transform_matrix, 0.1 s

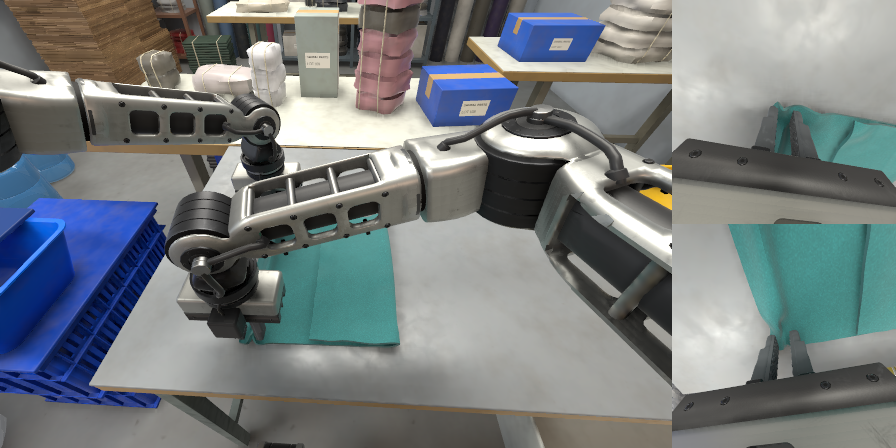R 295 137 756, 0 2 -100, 2 -100 -2, 16. L 521 140 756, 1 -3 -100, 3 -100 3, 17. Base. Head 3 46. Camera 120 4 1163, 70 4 -72, 5 -100 0
right matrix: 1.000 0.022 0.000 0.295 0.022 -1.000 0.021 0.137 0.000 -0.021 -1.000 0.756; gripper: 0.016
left matrix: 1.000 0.027 0.005 0.521 0.027 -0.999 -0.025 0.140 0.005 0.025 -1.000 0.756; gripper: 0.017
base: 0.000 0.000 0.000
head: 0.051 0.800

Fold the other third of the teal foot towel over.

right matrix: 1.000 0.022 -0.009 0.295 0.022 -1.000 0.020 0.132 -0.008 -0.020 -1.000 0.753; gripper: 0.010
left matrix: 1.000 0.028 0.004 0.521 0.028 -0.999 -0.026 0.137 0.003 0.026 -1.000 0.753; gripper: 0.010
head: 0.049 0.800
